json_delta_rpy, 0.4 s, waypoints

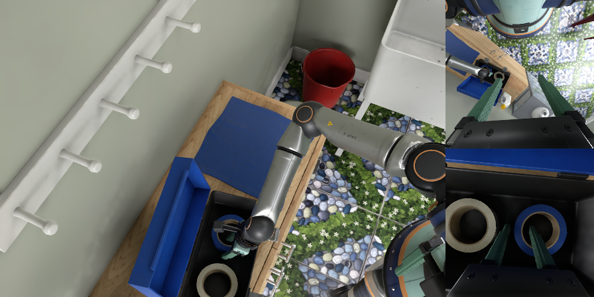R 441 -347 28, 29 -19 -94, -57 -82 -1, 42. L 284 -20 615, 0 0 -100, 0 100 0, 80. Camera 568 -1 1208, -16 -48 -86, -95 33 -1

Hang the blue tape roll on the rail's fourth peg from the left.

{"right": {"position": {"x": 0.2, "y": -0.1, "z": -0.2}, "grip": 0.00}, "left": {"position": {"x": 0.1, "y": -0.1, "z": 0.0}}}
